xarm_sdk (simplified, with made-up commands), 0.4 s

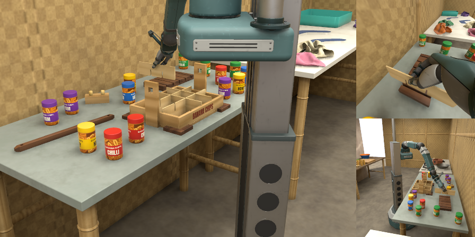R 296 -703 107, 60 -23 -77, -46 -88 -11, 0, tips 17 40 125, 21 53 123, 4 53 123. Base. Camera 105 1113 572, 5 -93 -37, -100 -5 -1
arm.set_servo_cartesian([296.1, -703.2, 107.1, -172.2, -39.2, -32.9])
arm.set_gripper_position(0)
arm.move_thumb(16.6, 39.9, 124.6)
arm.move_index(20.8, 52.8, 122.9)
arm.move_middle(4.1, 52.6, 123.4)
base.move(0.0, 0.0, 0.0)

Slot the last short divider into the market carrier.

arm.set_servo_cartesian([291.9, -635.3, 154.0, -171.7, -39.1, -31.9])
arm.move_thumb(19.4, 67.1, 112.4)
arm.move_index(19.6, 34.8, 113.0)
arm.move_middle(4.8, 43.4, 118.0)
